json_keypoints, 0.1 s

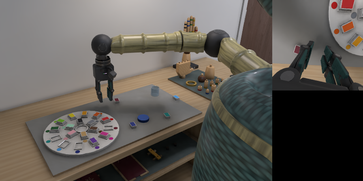R 761 88 67, 0 1 -100, 15 99 1, 32. Camera -166 452 578, 78 -44 -44, -49 -87 0
{"arm": {"points": [761.1, 87.1, 187.5, 757.7, 62.5, 67.3, 765.2, 113.7, 67.7]}}

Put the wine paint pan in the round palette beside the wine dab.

{"arm": {"points": [772.5, 47.5, 182.7, 767.2, 22.1, 62.7, 777.8, 72.8, 62.7]}}
